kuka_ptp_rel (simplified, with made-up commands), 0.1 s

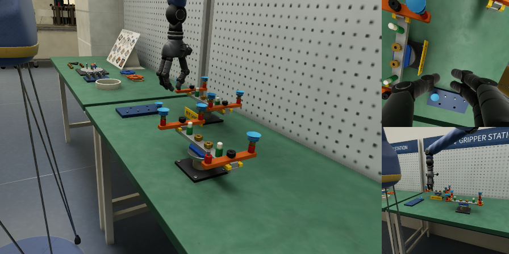R joints 99 24 -113 115 -69 -2 -15, 640 -45 169, 1 -1 -100, -97 -24 0, 23, tips 0 -23 176, 15 22 178, -15 22 178. Torso joints 836. Base. Camera 152 -1046 446, 46 80 -38, 88 -48 6

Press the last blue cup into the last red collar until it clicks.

PTP_REL {A1 -0.45, A2 -2.87, A3 0.31, A4 -1.56, A5 -0.03, A6 0.07, A7 0.77}
GRIP(23.5)
